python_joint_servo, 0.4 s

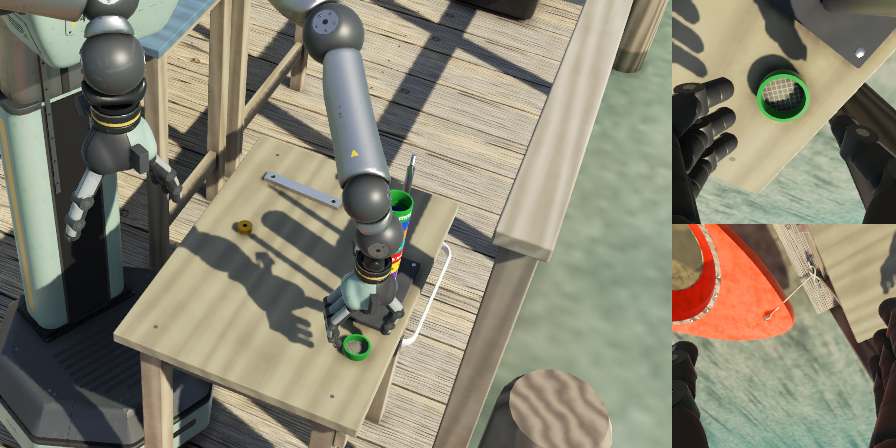R joints -40 141 55 108 -79 35 60, 497 -245 432, 0 0 -100, 0 100 0, 126, tips 0 -75 145, 23 74 147, 0 74 147, -23 74 147. L joints 84 1 -127 40 -60 22 13, 664 112 62, 0 1 -100, 58 82 1, 71, tips 0 45 145, 23 -43 146, 0 -44 147, -23 -43 146. Torso joints 791. Base. Camera 1297 -751 1334, -46 55 -70, 69 72 11
right.servo_j([-0.690, 2.464, 0.960, 1.882, -1.378, 0.618, 1.056])
right.gripper.move(0.126)
right.move_thumb(0.000, -0.075, 0.145)
right.move_index(0.023, 0.074, 0.147)
right.move_middle(0.000, 0.074, 0.147)
right.move_ring(-0.023, 0.074, 0.147)
left.servo_j([1.459, 0.012, -2.211, 0.704, -1.039, 0.383, 0.222])
left.gripper.move(0.071)
left.move_thumb(0.000, 0.045, 0.145)
left.move_index(0.023, -0.043, 0.146)
left.move_middle(0.000, -0.044, 0.147)
left.move_ring(-0.023, -0.043, 0.146)
torso.move(0.791)
base.move(0.000, 0.000, 0.000)

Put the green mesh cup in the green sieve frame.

left.servo_j([1.409, -0.024, -2.242, 0.619, -1.013, 0.407, 0.206])
left.gripper.move(0.056)
left.move_thumb(0.000, 0.036, 0.145)
left.move_index(0.023, -0.035, 0.147)
left.move_middle(0.000, -0.035, 0.147)
left.move_ring(-0.023, -0.035, 0.147)
